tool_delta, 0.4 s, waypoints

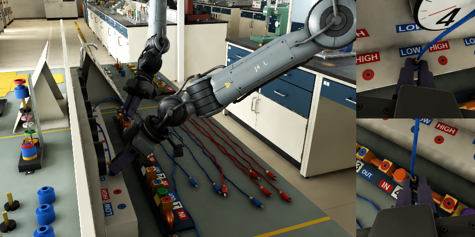R -177 417 1052, -36 71 -60, -86 0 51, 12. L -154 414 693, -71 71 2, 2 0 100, 11. Base. Camera 493, 0 39 92, 100 0 0

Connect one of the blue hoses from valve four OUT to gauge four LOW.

R484496502500496500488 L479501504500495500489 B500500500
